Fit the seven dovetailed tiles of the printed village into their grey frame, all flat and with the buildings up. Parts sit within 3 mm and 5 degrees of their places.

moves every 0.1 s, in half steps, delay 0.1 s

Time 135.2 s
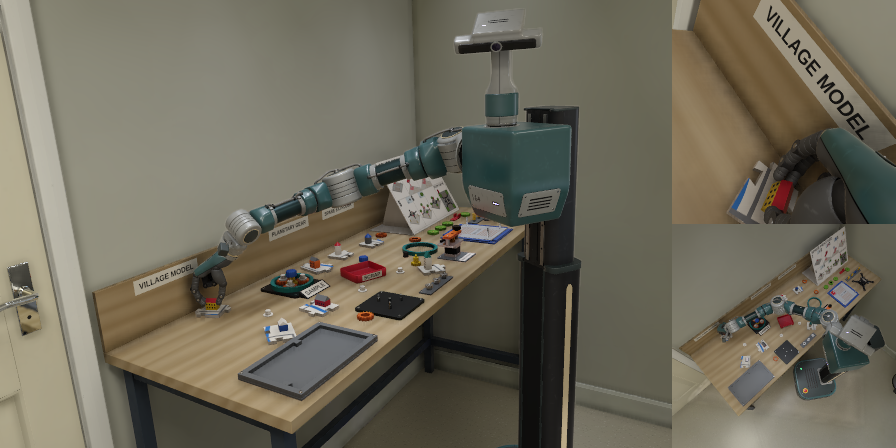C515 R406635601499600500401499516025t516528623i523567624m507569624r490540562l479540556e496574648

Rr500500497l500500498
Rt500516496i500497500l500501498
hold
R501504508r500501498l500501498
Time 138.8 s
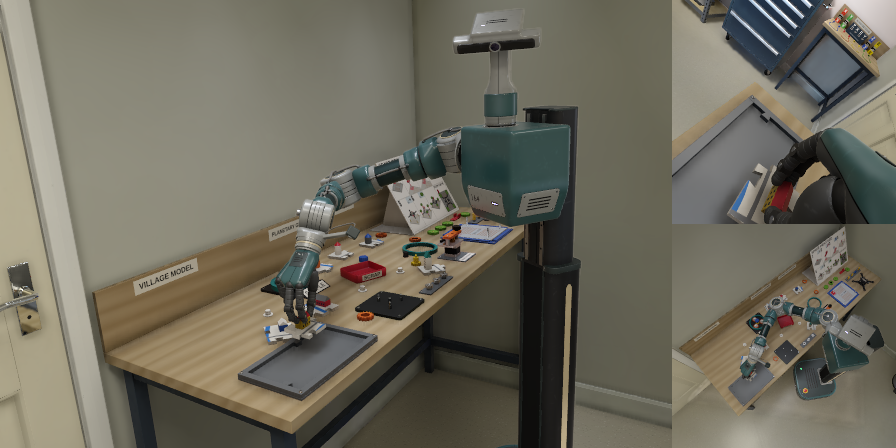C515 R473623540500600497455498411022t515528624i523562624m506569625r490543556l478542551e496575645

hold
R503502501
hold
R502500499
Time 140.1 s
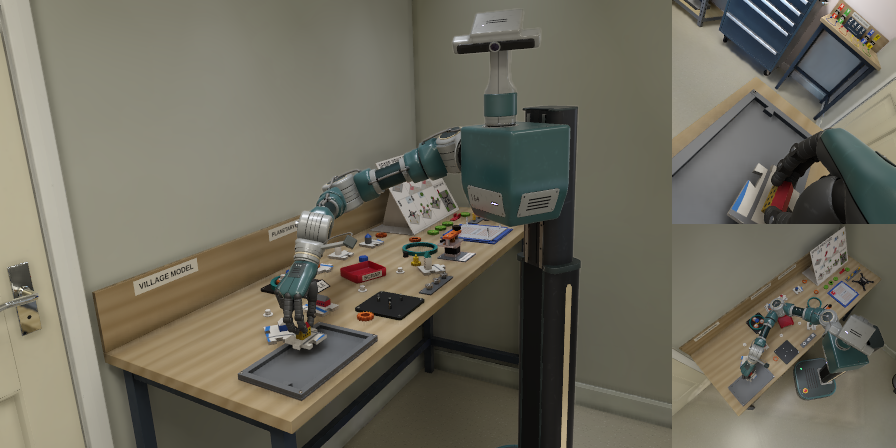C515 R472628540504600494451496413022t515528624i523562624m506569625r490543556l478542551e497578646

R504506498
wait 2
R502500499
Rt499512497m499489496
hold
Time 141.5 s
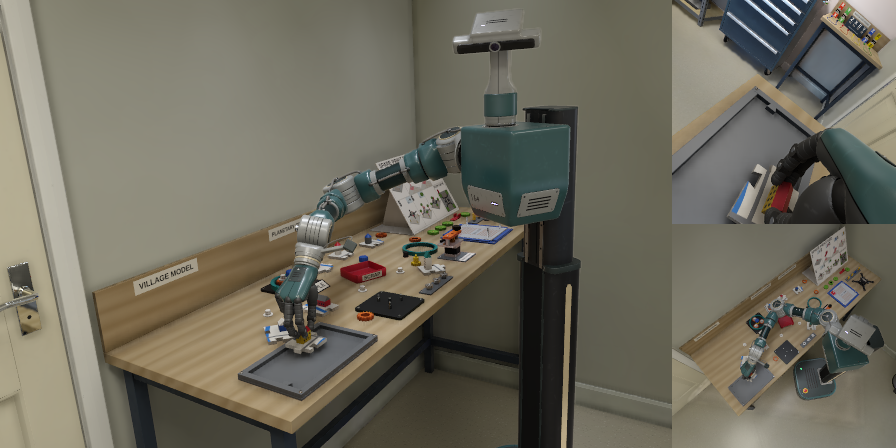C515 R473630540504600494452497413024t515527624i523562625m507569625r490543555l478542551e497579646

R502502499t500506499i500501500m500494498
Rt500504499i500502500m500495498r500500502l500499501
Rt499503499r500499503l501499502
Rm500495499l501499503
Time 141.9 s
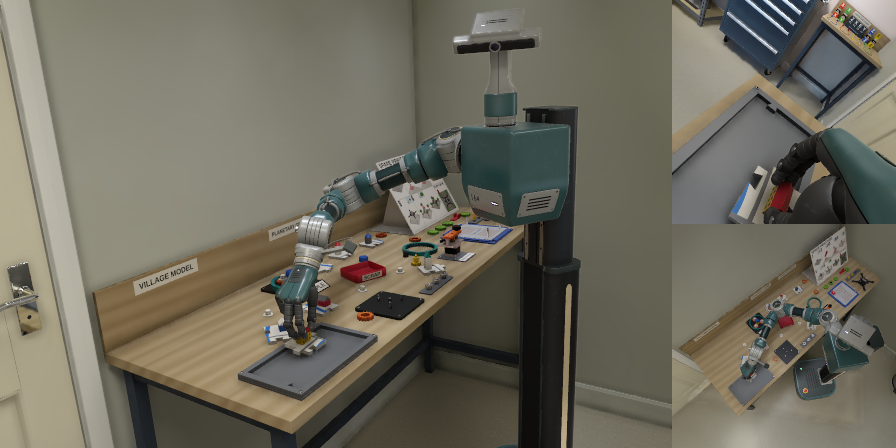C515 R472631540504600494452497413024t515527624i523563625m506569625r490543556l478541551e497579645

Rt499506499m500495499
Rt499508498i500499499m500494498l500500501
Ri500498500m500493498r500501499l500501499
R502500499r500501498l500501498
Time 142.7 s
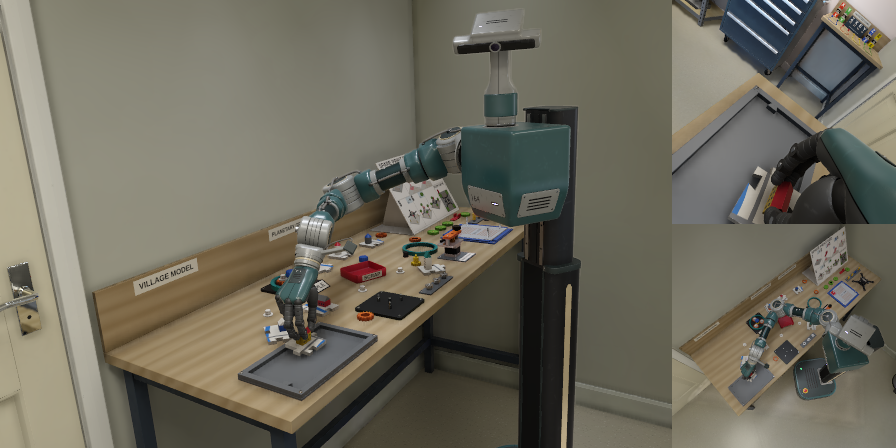C515 R472631540504600494452496412023t515528624i523563625m506569625r490543557l478542552e497579646

R504500498500502500500t499506499i500501500
R505500496t499507499i500500499
Rt499509498m500492497
Rt499506499i500501500m500494498
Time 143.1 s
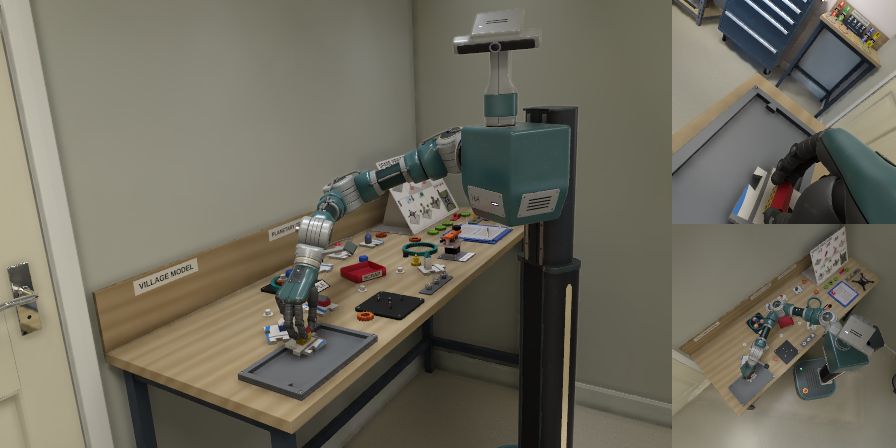C515 R473631539504600494451497413024t515527624i523563624m506569625r490543557l478542552e497579645

R504500498500502500500t499505499
R502498499500504500500t499506499
hold
R502500499501498502500
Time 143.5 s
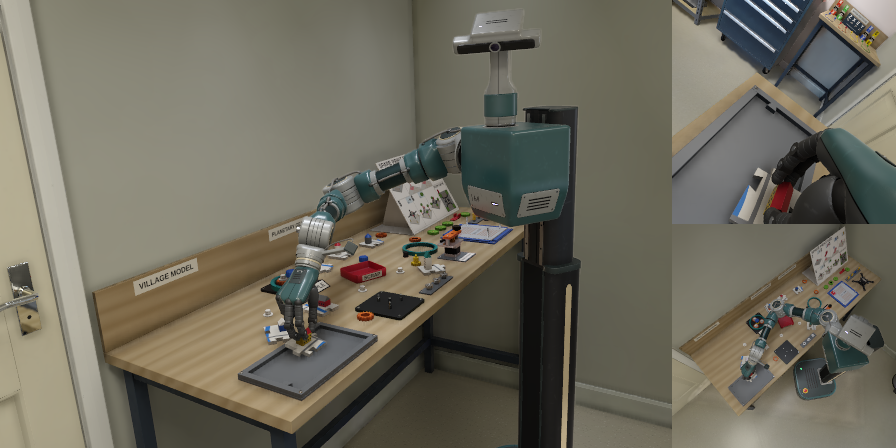C515 R473631539504600494449497414024t515527624i523564624m507569625r490543557l478542552e497579645

hold
Rt499505499r500499501l500499501
hold
hold
R504500498l501500501
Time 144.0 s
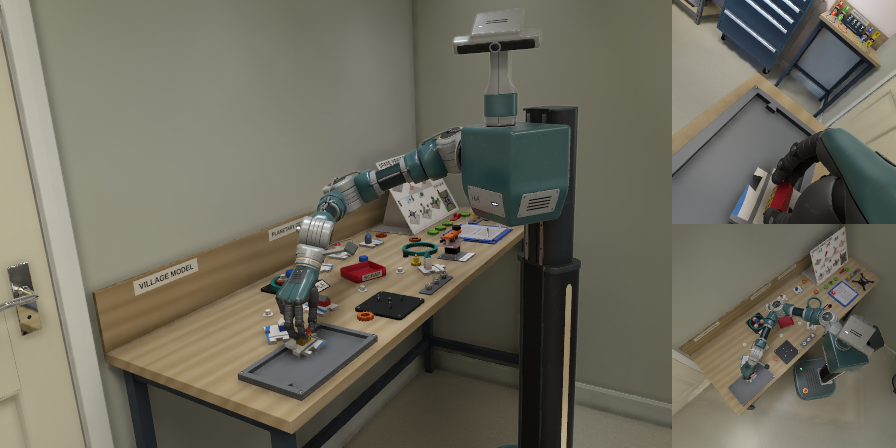C515 R473631539504600494450497413024t515527625i523564624m507569625r490542558l478541552e497579645

R507500497500502500500r500500501
R507500495500500500500t500505499
hold
R502498499500500500500
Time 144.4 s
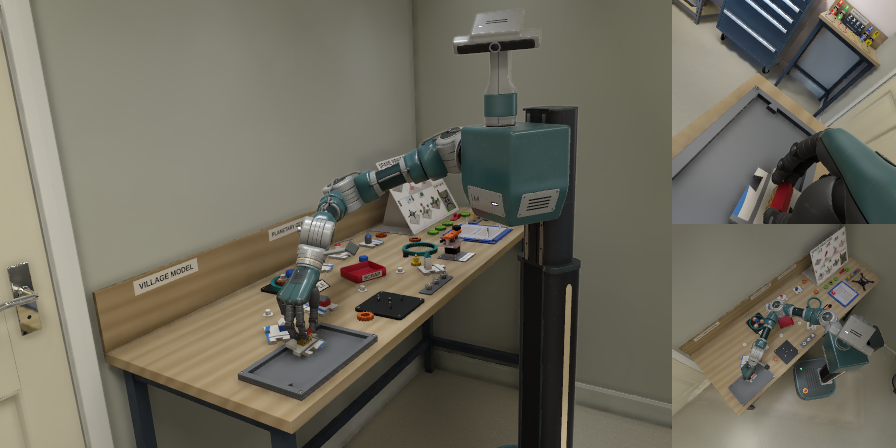C515 R473631539504600494450497413025t515527625i523564624m507569625r490542559l479541553e497579645

R503498501498504501500
R503498501498502501500
hold
hold
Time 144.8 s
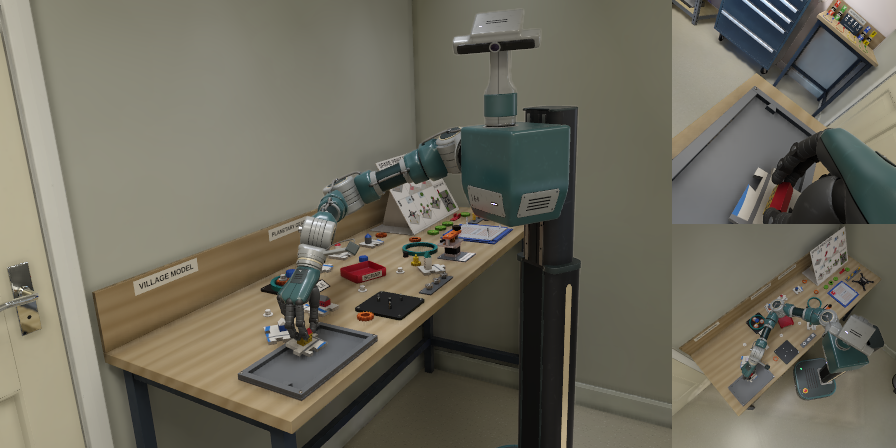C515 R473631539503600493449496414025t516527625i523564624m507569625r490542559l479541553e497580645

R501500497
hold
hold
R504496498
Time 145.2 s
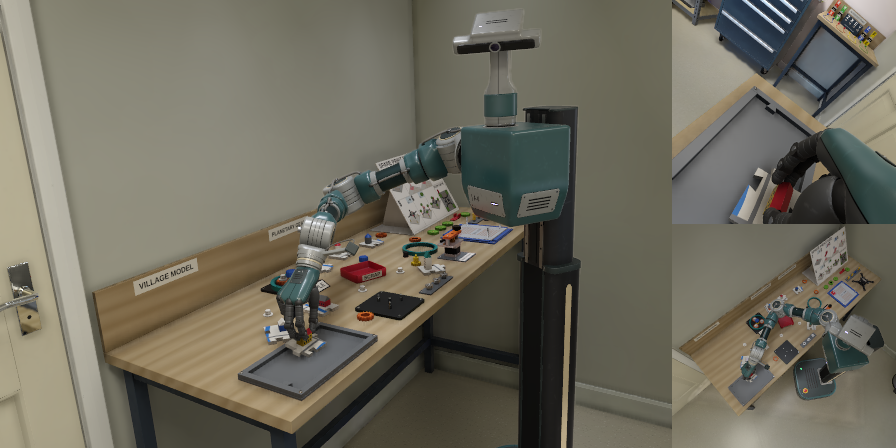C515 R473631539503600493449496414025t516527625i523564624m507569625r490542559l479541553e497580645

R502492499
R502490499
R503490501
hold
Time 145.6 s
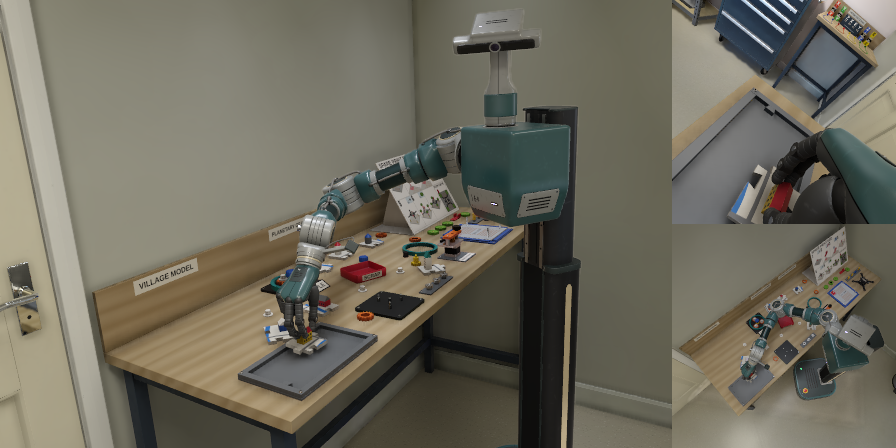C515 R473630539503600493450496414025t516527625i523564624m507569625r490542559l479541553e497579645

hold
hold
R498500501500498494500
R494500502497496488500
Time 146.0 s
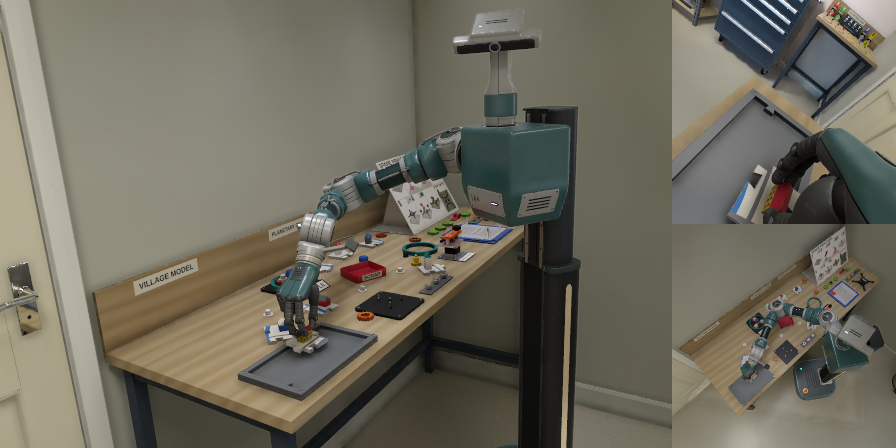C515 R473629539504600493450496414025t516527625i523564624m507569625r490542559l479541553e497579645

hold
hold
R504498498
hold
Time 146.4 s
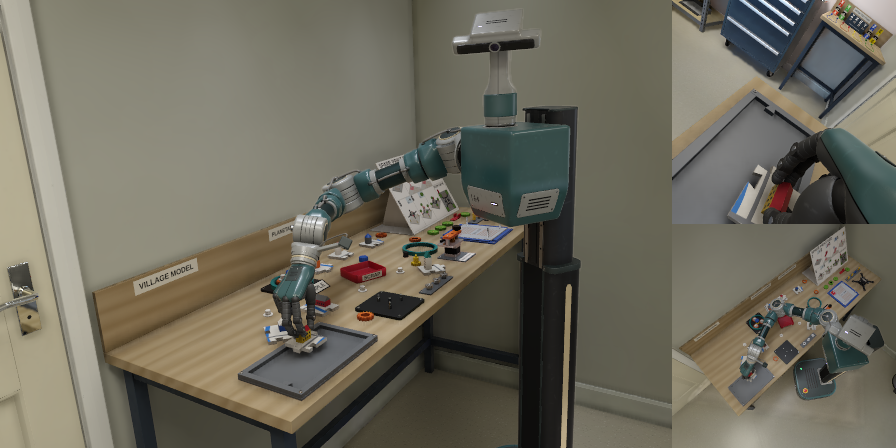C515 R472629540509599492451497413025t516527625i523564624m507569625r490542559l479541553e497578646

hold
R502500499498500501500
R503500501
R503502501
hold
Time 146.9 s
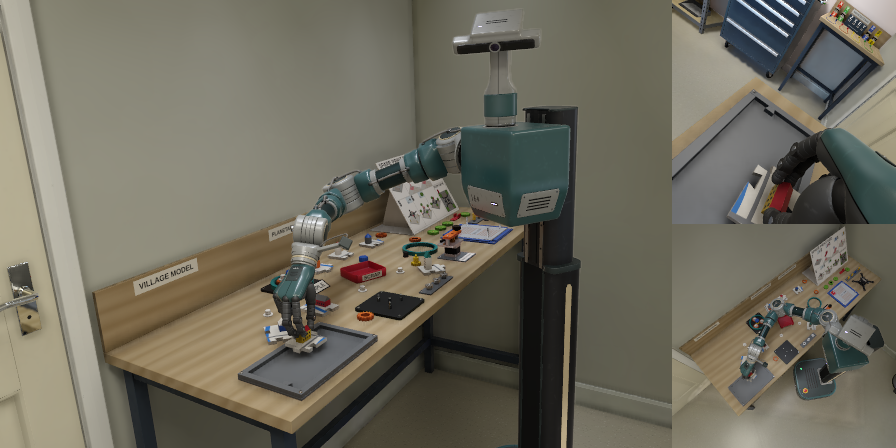C515 R472630540509599491451497413025t516527625i523564624m507569625r490542559l479541553e497579646

R504504498
R504504498
hold
R502502499
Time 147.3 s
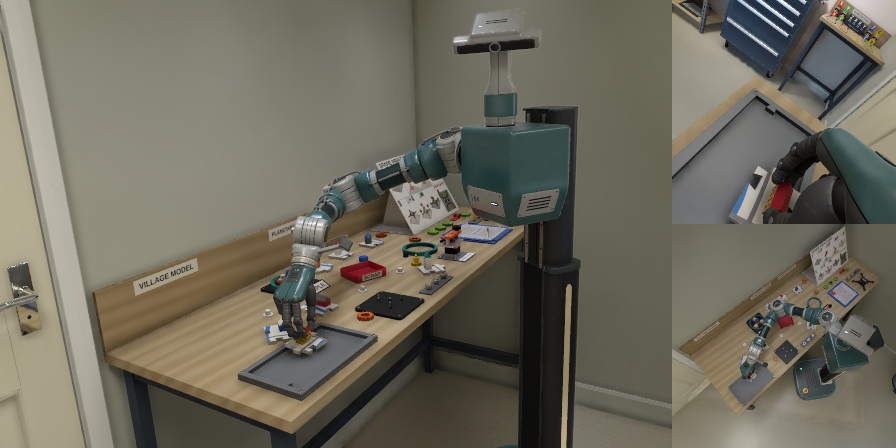C515 R472630540509599491451497413025t516527625i523564624m507569625r490542559l479541553e497579646

hold
hold
hold
R503500497
R505500496
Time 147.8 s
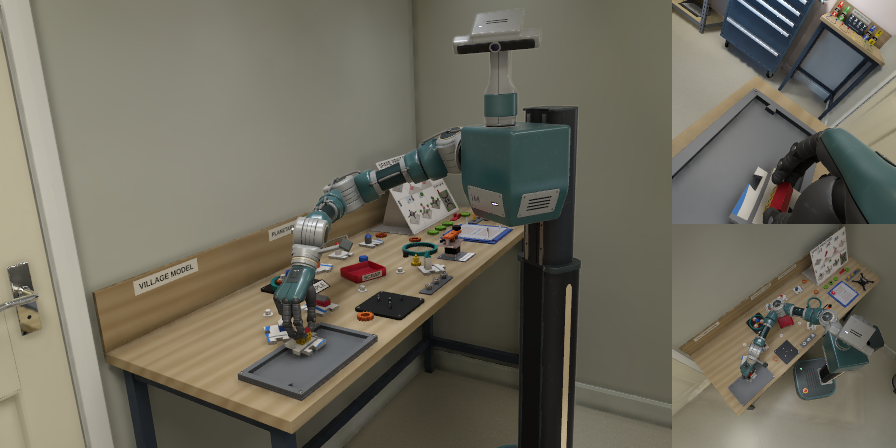C515 R472631540509599491451497413025t516527625i523564624m507569625r490542559l479541553e497579646

hold
R506498498498498501500
R504498498498500501500
R502498499500504500500
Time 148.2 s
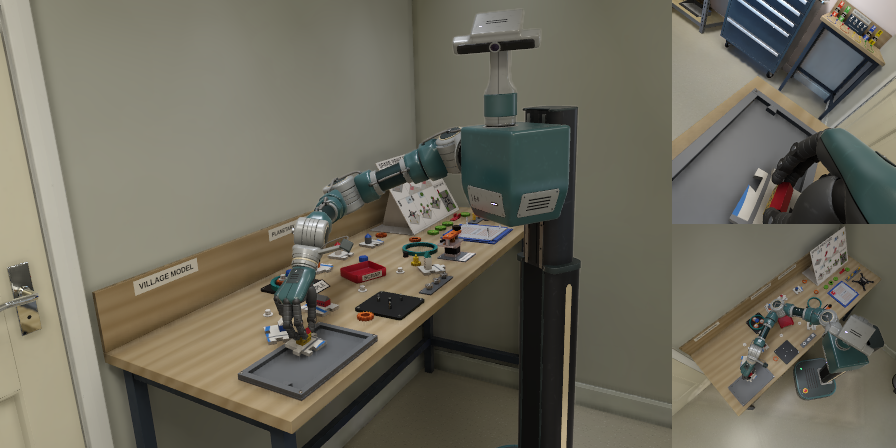C515 R473631539509599491451496413025t516527625i523564624m507569625r490542559l479541553e497579646

hold
R504500498500500500500
R504500498500498500500
hold
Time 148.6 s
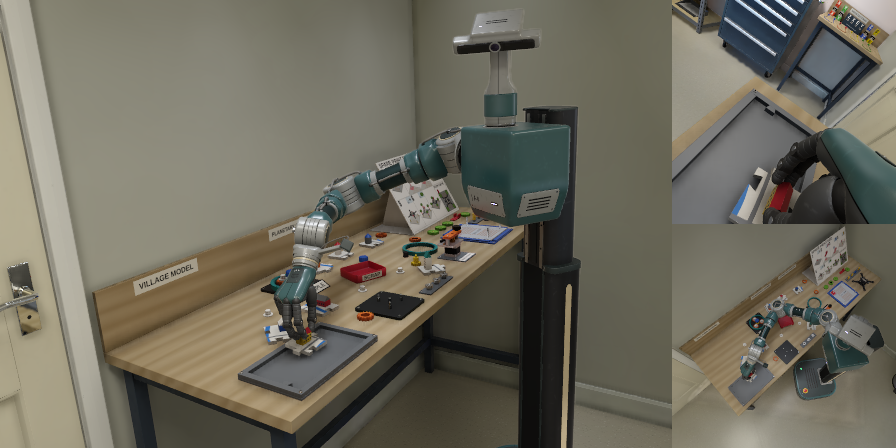C515 R473631539508599491450496414025t516527625i523564624m507569625r490542559l479541553e498579646

hold
hold
R504498500500498500500
hold
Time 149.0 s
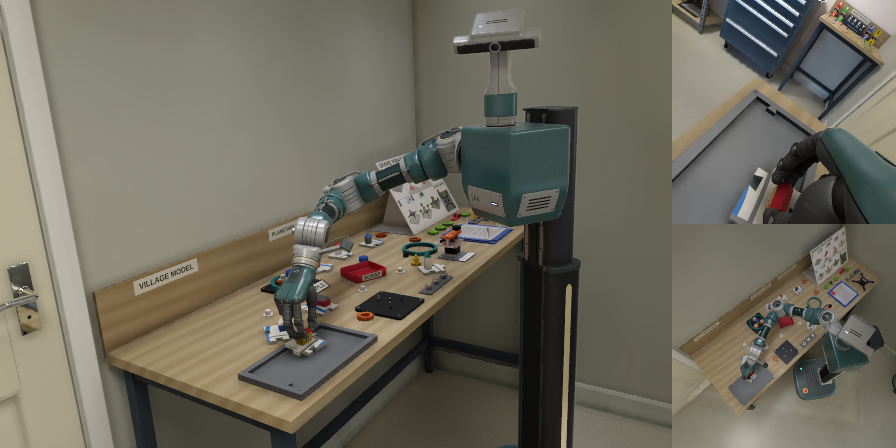C515 R473631539509599491451496413025t516527625i523564624m507569625r490542559l479541553e498579646

R504498498500498500500
R502500499500500500500
R502500499500504500500
hold
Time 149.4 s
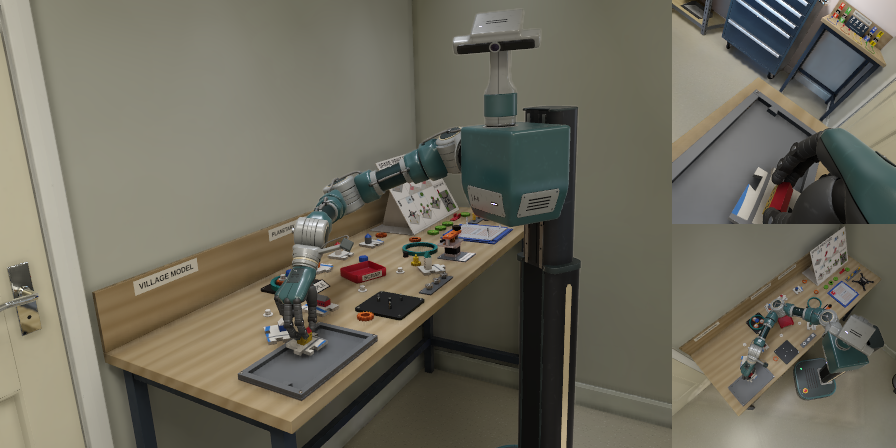C515 R473631539509599491451496413025t516527625i523564624m507569625r490542559l479541553e498579646

R502498499500500500500
hold
hold
hold
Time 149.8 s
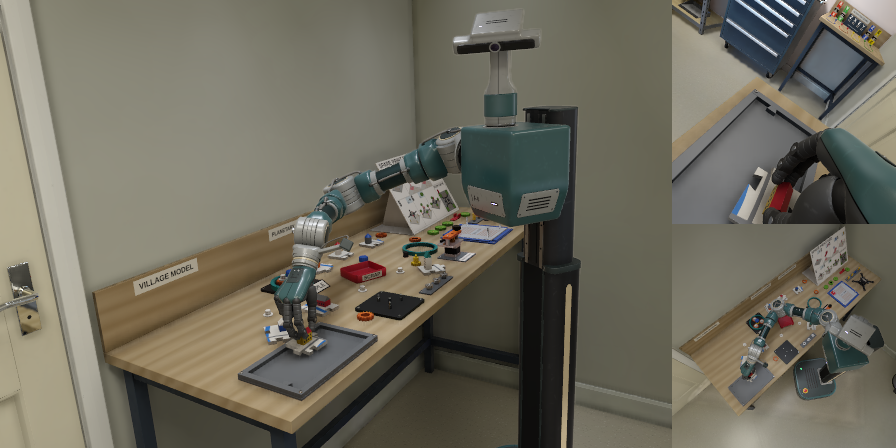C515 R473631539509599491451496413025t516527625i523564624m507569625r490542559l479541553e498579646

R504500500501498502500
R505500502
R503500503500498500500
hold
hold
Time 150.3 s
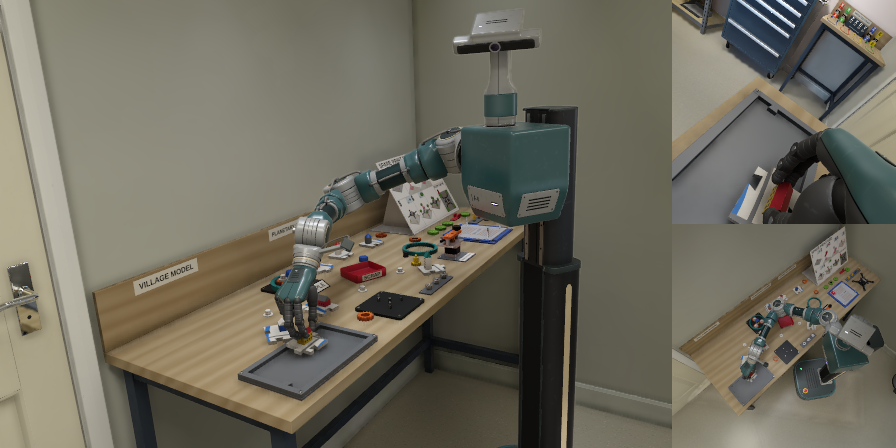C515 R473631540509599491452496413025t516527625i523564624m507569625r490542559l479541553e498579647

R504498498500504500500
R504498498500502500500
R503498497
hold
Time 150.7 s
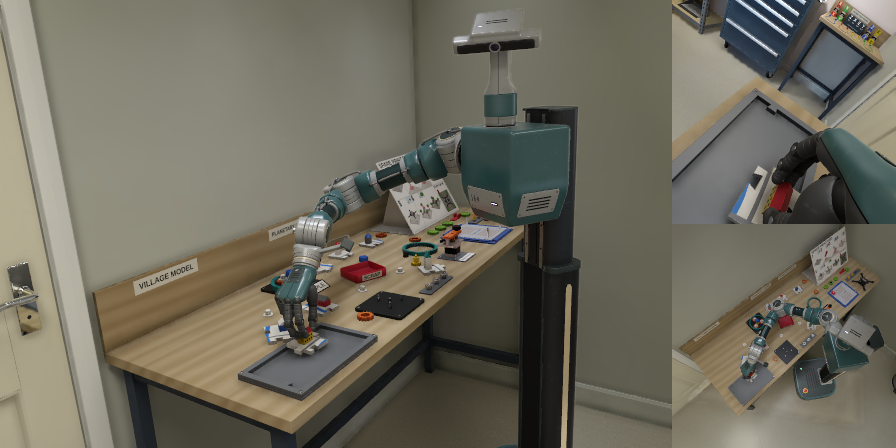C515 R473631540509599491451496413025t516527625i523564624m507569625r490542559l479541553e498579647

hold
hold
R503500501
R501500502500498500500
hold
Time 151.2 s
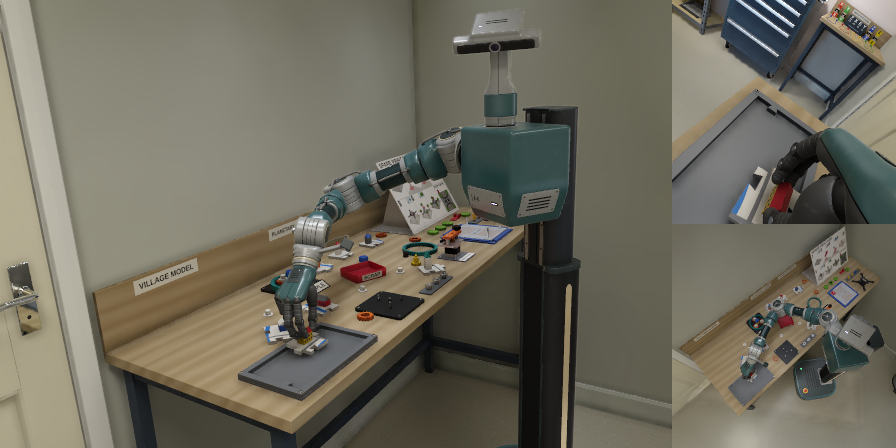C515 R473631540509599491451496413025t516527625i523564624m507569625r490542559l479541553e498579647

R502498499501498502500
R502498499501500502500
R502498499500502500500
hold
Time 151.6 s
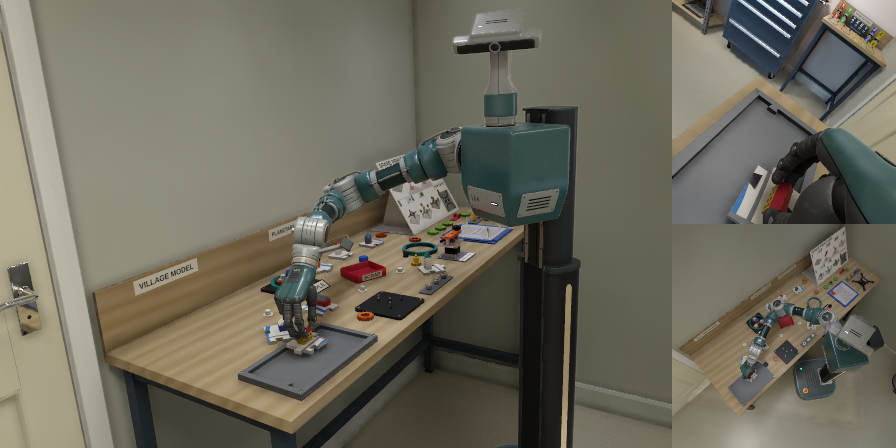C515 R473631540509599491452496412025t516527625i523564624m507569625r490542559l479541553e498579647

R504500498
hold
R504500498500498500500
Re497494499
hold
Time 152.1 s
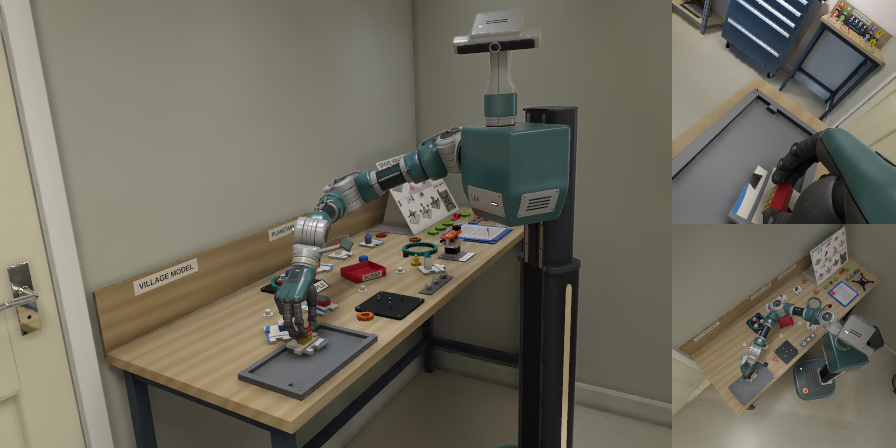C515 R473631540509599491452496412025t516527625i523564624m507569625r490542559l479541553e498579647

hold
hold
hold
R504502498
R504504498
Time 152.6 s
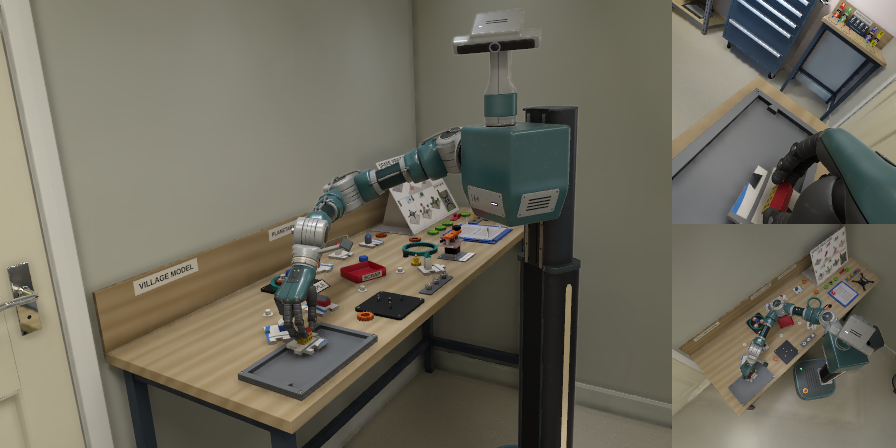C515 R473631540509599491452496412025t516527625i523564624m507569625r490542559l479541553e497579647

R504508498
R502508499
R502506499
R504504498t499504499m500496499
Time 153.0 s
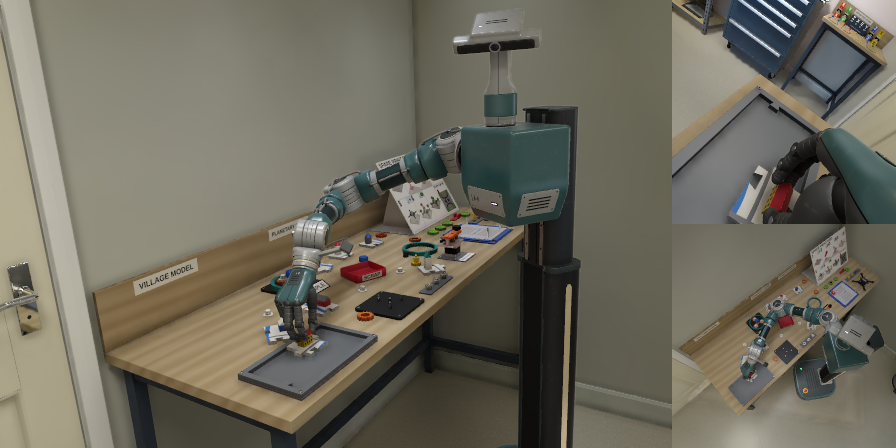C515 R473632540509599491452496412025t516527625i523564624m507568625r490542559l479541553e498579647

R504504498t500501500m500499500
Rt500499500m500501500
Rt500499500i500502500m500502500
Rt500498500i500503500m500502500
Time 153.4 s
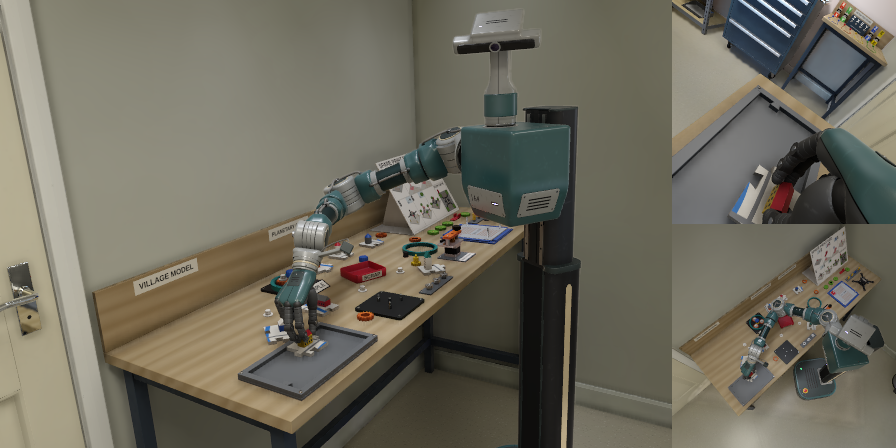C515 R473633540509599491452496412027t516525625i523564624m507570625r490542559l479541553e498580647

Rt500498500i500503500m500503500
Rt500494500i500506500m500505500r500500501l500500501
R502498499i500506501m500503500r500500502l500498503
Rt500497500i500506501
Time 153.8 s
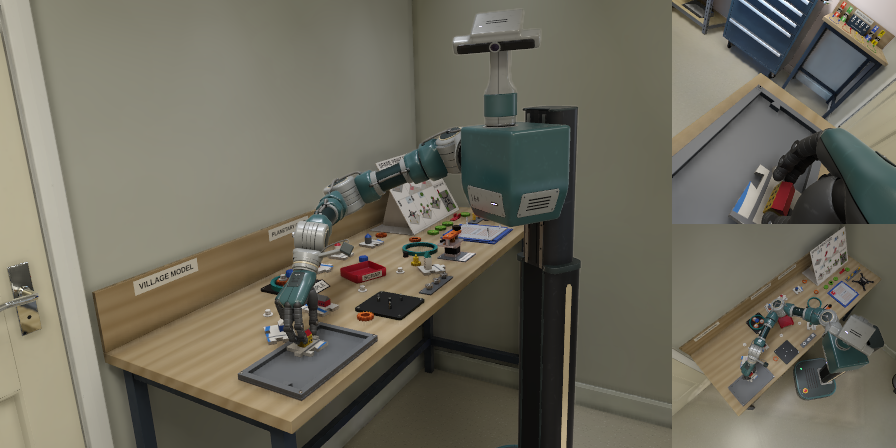C515 R473633540509599491452496412037t516520625i523570625m507574625r490542560l479540554e498580647

Rr500500502l500498503
Rr500500502l501499502
R502492499
R502482499r499500502l501500502
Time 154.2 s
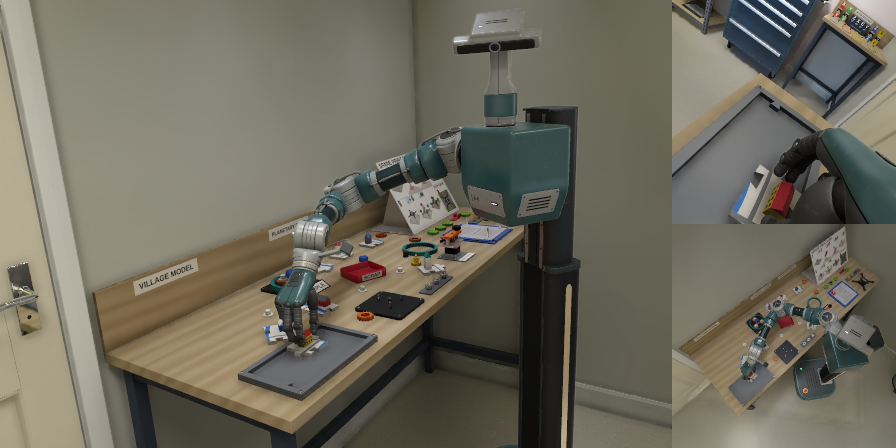C515 R473633540509599491452496412039t515520625i523573625m507574625r490542562l479538557e498580647

R498464505
R490448517501502502500t500502500r500499503l500501502
R473446539t500501500i500499500m500498500r500500502
R458458562501502502500r500499501
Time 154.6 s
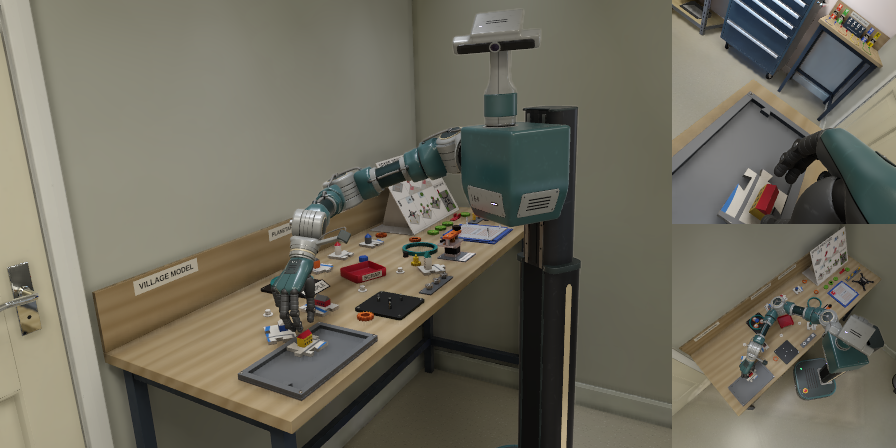C515 R470624544508599491451496413038t516521625i523573625m507574625r490541565l479539560e497575650

R447476586503504501500r500499501e514470561
R441490604503506501500e521474567
R441496615503506501500e529480570
R445498620503506501500e532482569
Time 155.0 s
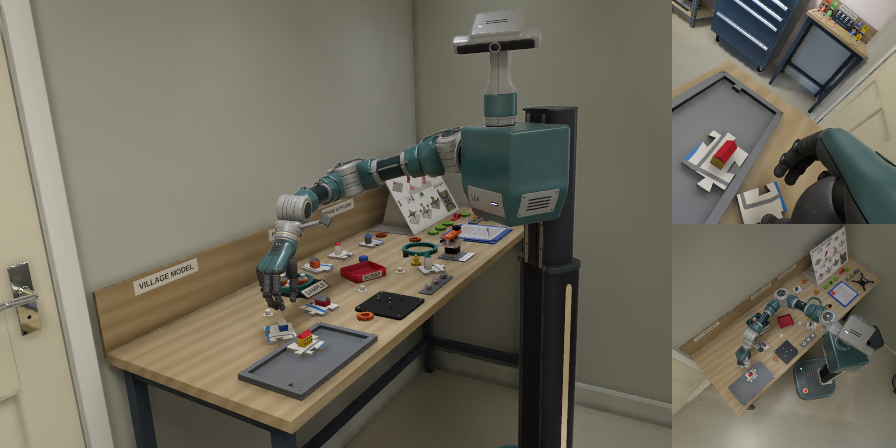C515 R457621565507599492448497415037t516521625i523573625m507572625r490540566l479539560e502570664

R454500625503506503500
R461498628503508503500
R471498631503508503500
R480500631503508501500
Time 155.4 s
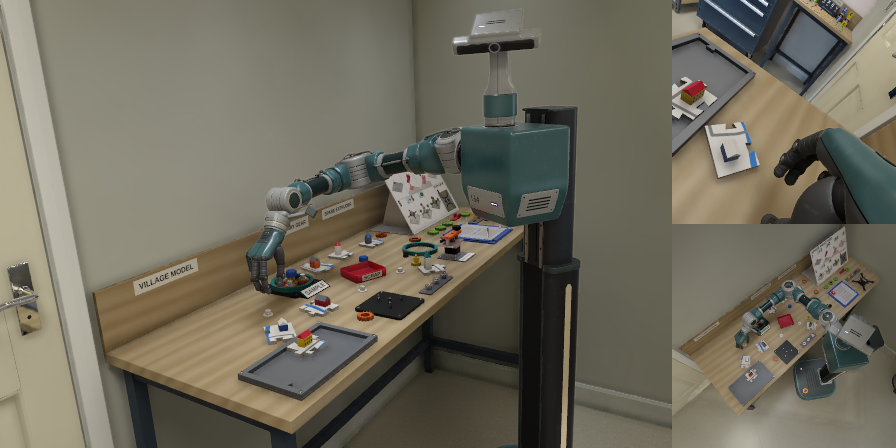C515 R448621593505600494444498417037t516521625i523573625m507572625r490540566l479539560e511566679

R491500631503508501500
R500498632503510503500
R511498634503510503500
R521498632503510503500
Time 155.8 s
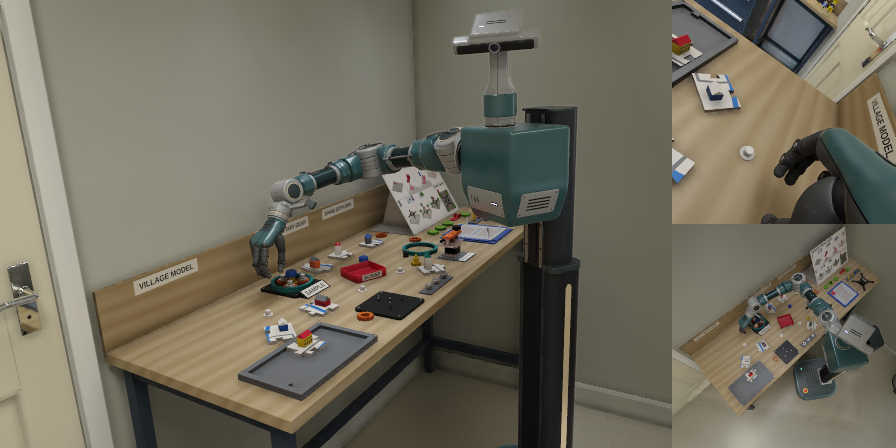C515 R447621621503600495438498421037t516521625i523573625m507572625r490540566l479539560e524560692

R531498630504510500500
R539498627504510500500
R547498626503512501500
R554498623503512501500
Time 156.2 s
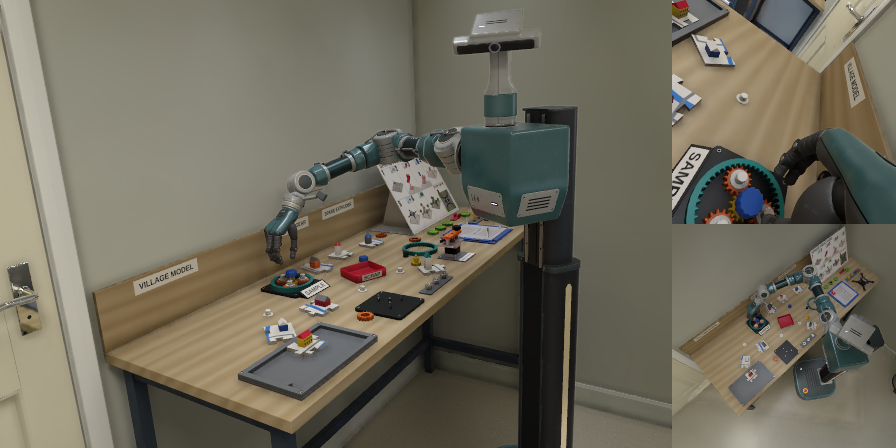C515 R453621645502600497433499426037t516521625i523573625m507572625r490540566l479539560e536553700

R560498616503512501500e579450529
R560500605504512500500e576458521
R554506584503510501500e555468512
R543516563503506501500
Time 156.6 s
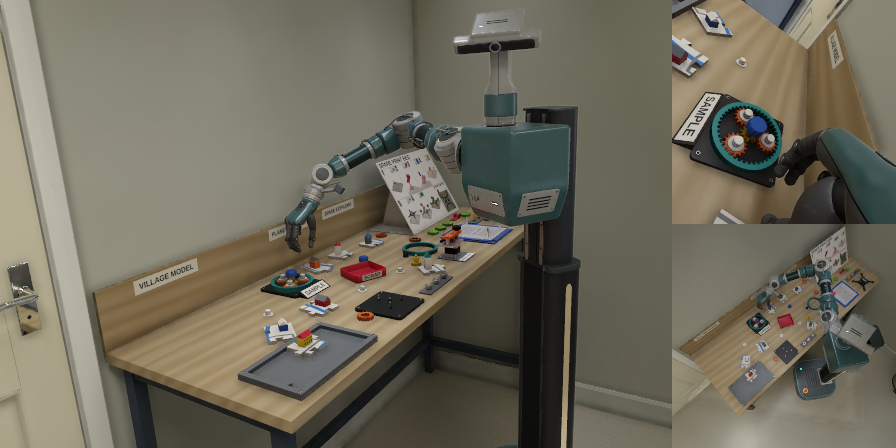C515 R466621671500600499426500433037t516521625i523572625m507572625r490540566l479539560e555540707

R528526536502504499500
R513530516
R506526504
R502514499
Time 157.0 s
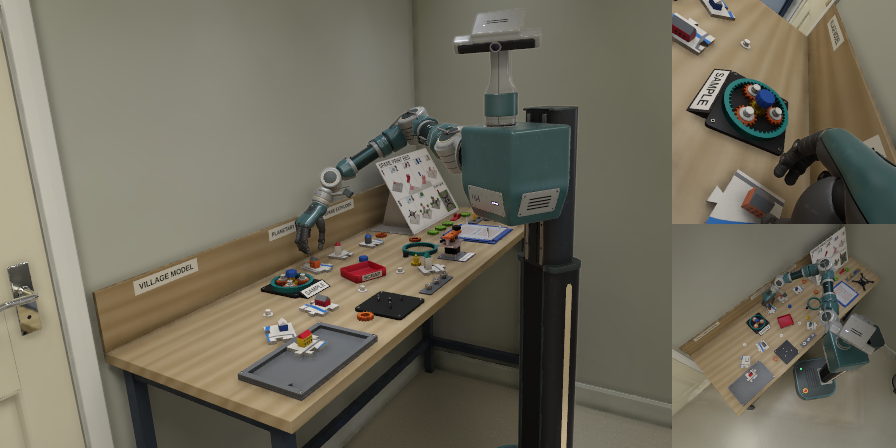C515 R470626677500600500425500434037t516521625i523572625m507572625r490540566l479539560e558539707

hold
R501500497
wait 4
R503498497
R502496495
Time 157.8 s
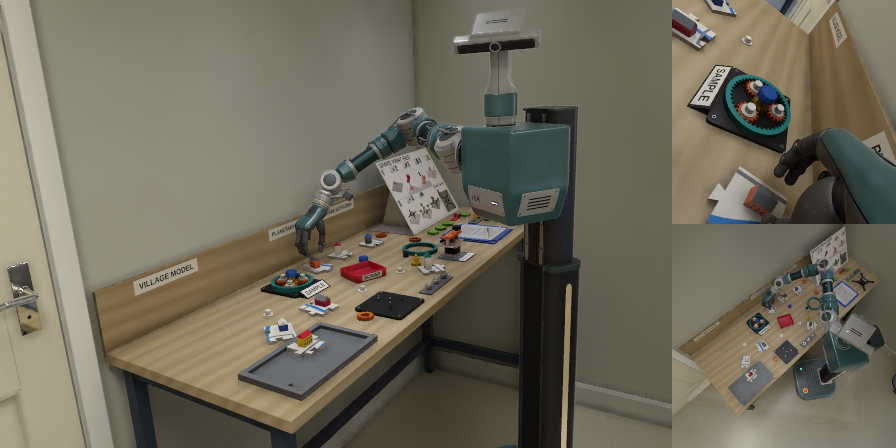C515 R470628677501600500425500434037t516521625i523572625m507572625r490540566l479539560e557540707

hold
hold
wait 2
R503502497t499502500m500499500
R503510497i500499500
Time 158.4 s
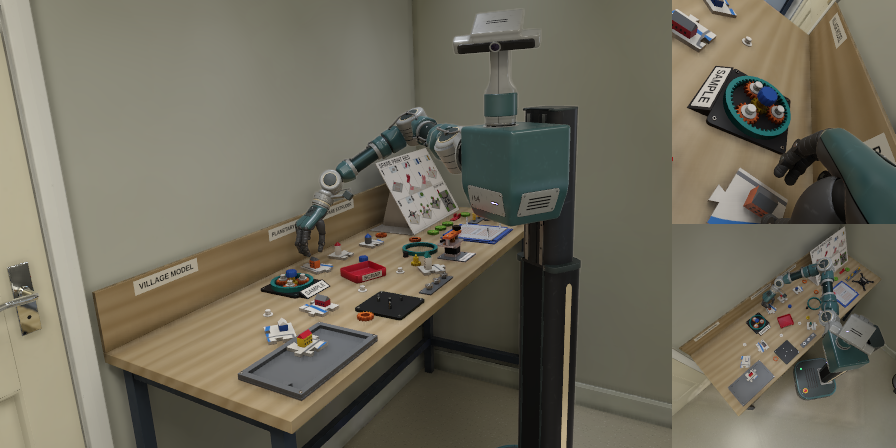C515 R470628676501600500425500434036t515521625i523572625m507572625r490540566l479539560e557539707

R504520494t500503500i500497500m500497500
R502530495t500504499i500498500l500500499
R503536497t501510498i500495499m500495499r500500498l500500498
R501528497t500505500i500496500m500496500r500500501l501500500
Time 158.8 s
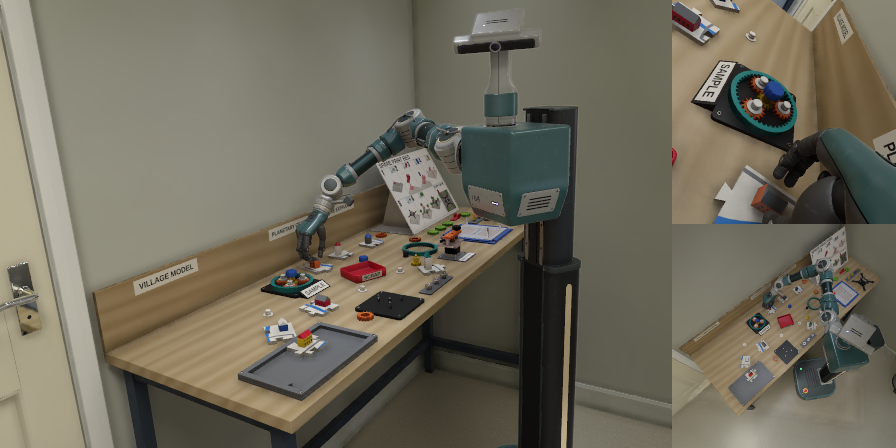C515 R470633676501600500425500434030t515525624i523570625m507569625r490540566l479539559e555541707

R501514497i500496500m500495500r500500501l500500501
R501504497t499501501i500497501m500496501r500500501l500500501
Rt500503500i500495500m500495500
Rt500504500i500495500m500496500
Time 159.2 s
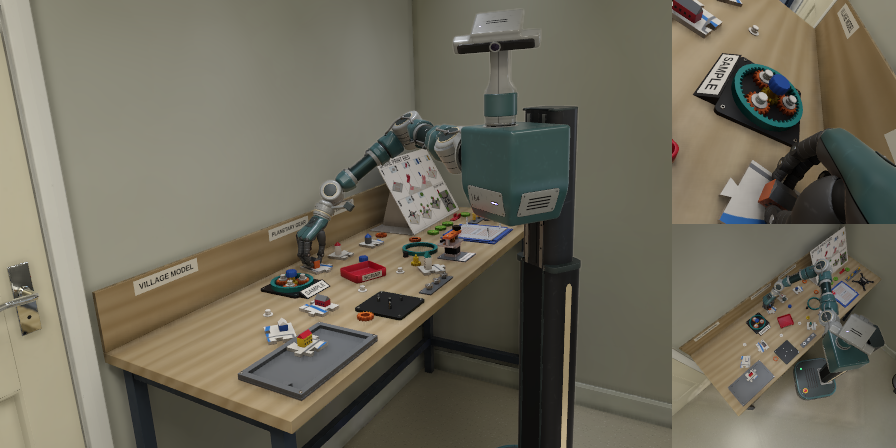C515 R470636676501600500425500434019t515530625i523564626m507564626r490540566l479539560e553542707

Rt500505499i500498499m500497499
Rt501513496i499496498m499495497r500500497l500500498
Rt502520493i499493497m499492496l501500497
R503494497i499492497m499491496r500500497
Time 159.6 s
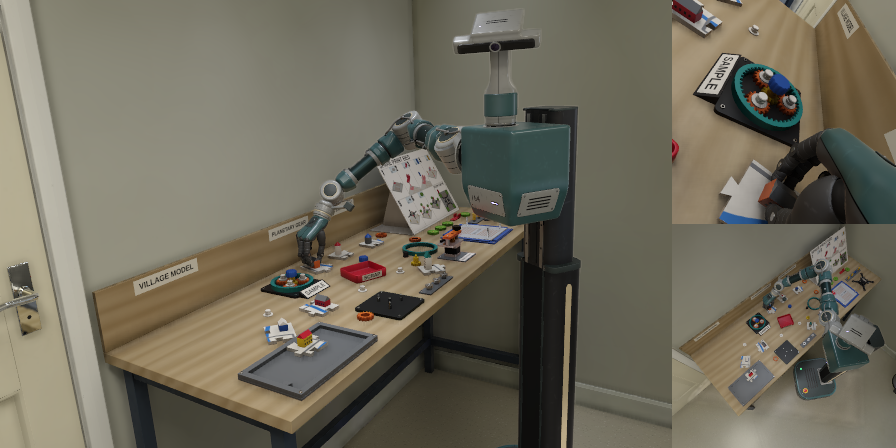C515 R470636676501600500425500434016t515532624i523564625m506563625r490540564l479539558e553542707

R503488497t501518494i499490497m500490496r500500497l501501497
R502478499r500500497
R502472499r500500497l500500498
R501474497r500500497l500500498
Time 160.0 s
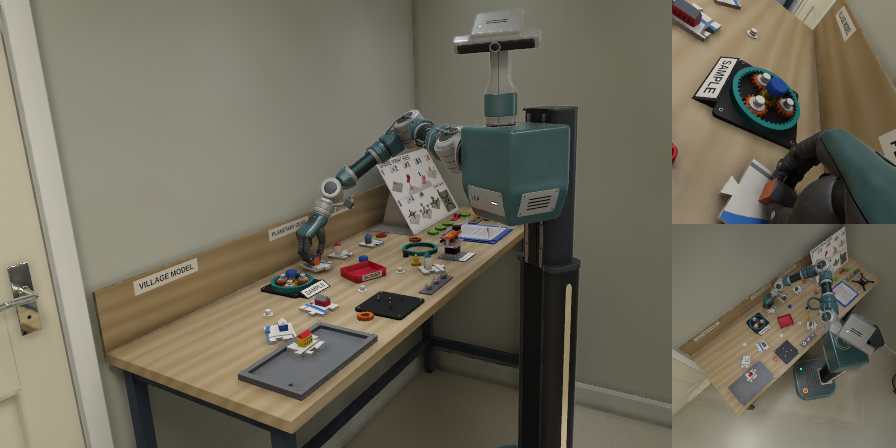C515 R470633676500600500425500434016t515532624i524563625m507563625r490540561l479540555e554541707

R501484497
R501492497r500501497l500501498
hold
hold
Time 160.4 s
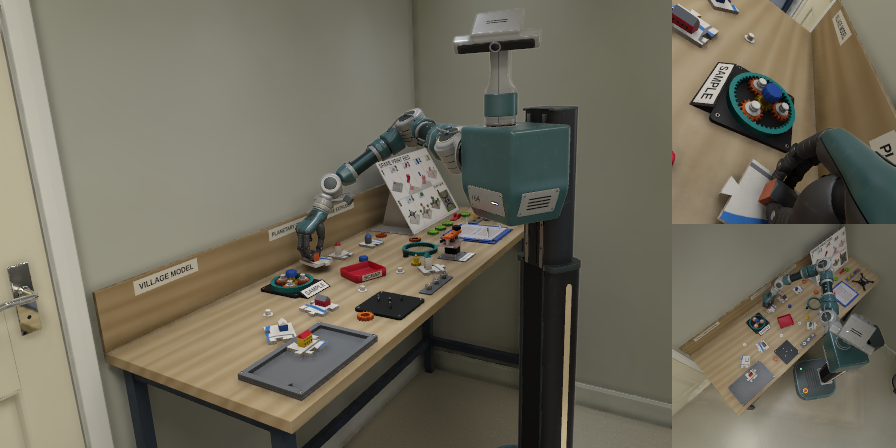C515 R470630676501600500425500434016t515532624i524563625m507563625r490540558l479540553e556540707

R503492497r500501499l500501498
R500484494
R495464483500492500500
R487444469500484500500r499501499
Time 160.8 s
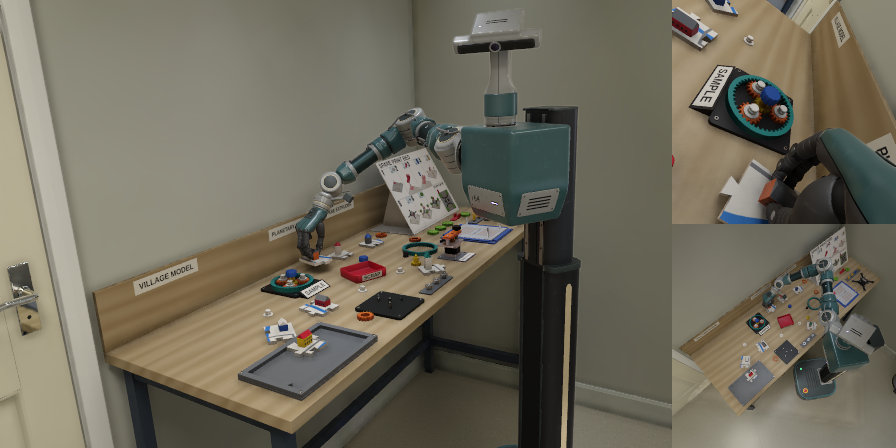C515 R470628675501600500425500434016t515532624i524563625m507563625r490541557l478541551e556540707

R475424443500472500500
R465416419500460500500
R457420399500450500500
R455434384500446500500
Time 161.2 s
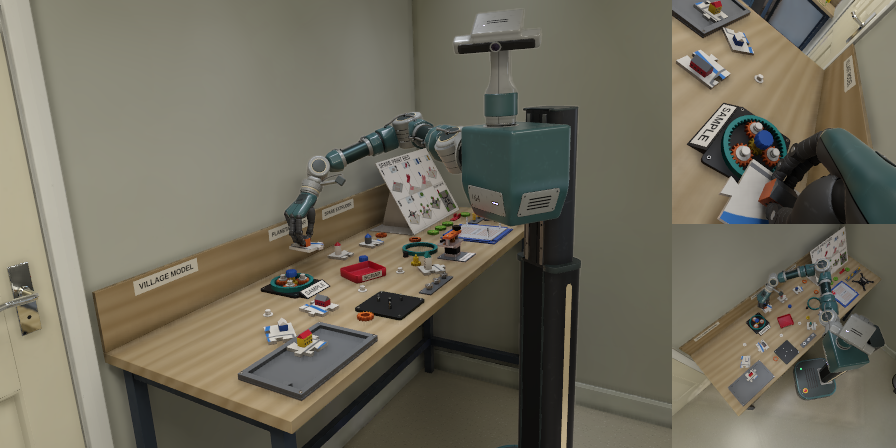C515 R463611659500600500447500415016t515532624i524563625m507563625r490542556l478542551e548544706

R458458375500444500500
R466478374500444500500
R472492373500446500500
R478496371500450500500
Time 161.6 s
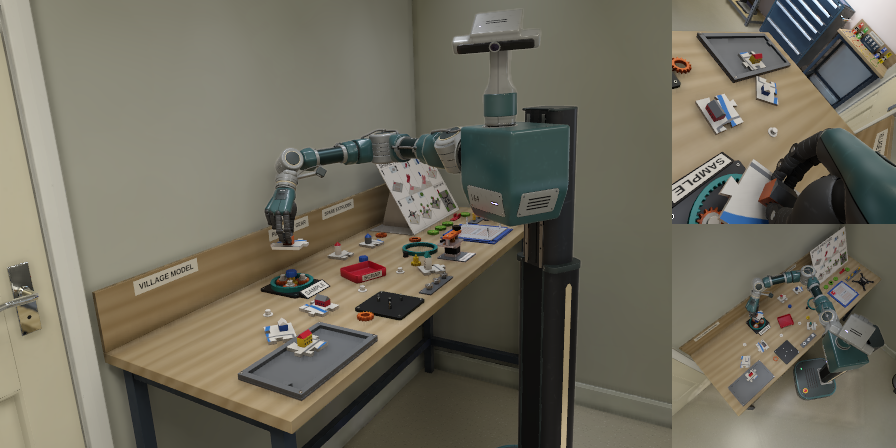C515 R454605633500600500485501401016t515532624i524563625m507563625r490542556l478542551e527556695

R486498370500452500500e409532420
R494500369500452500500e415524414
R501498370498454501500e425520412
R507500370498456501500e431520405
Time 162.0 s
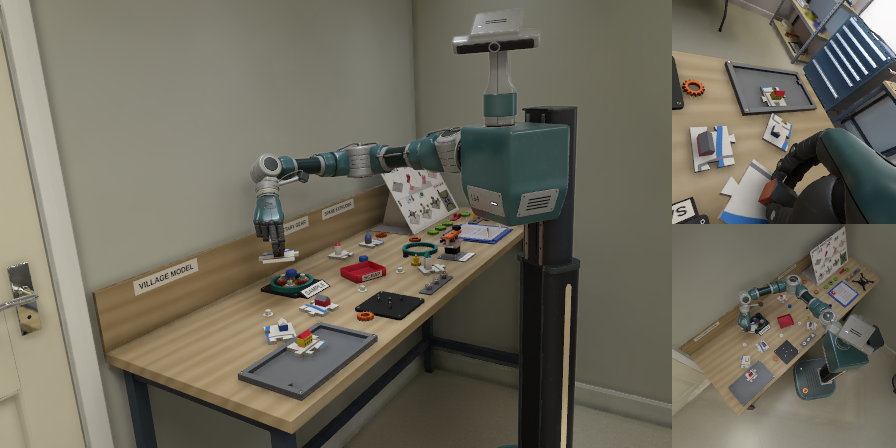C515 R452605609500600500517500401016t515532624i524563625m507563625r490542556l478542551e512561682

R515498371501458502500e439514402
R521498371501460502500e446510399
R529498374498462501500e455510400
R538500375498464501500e461504399
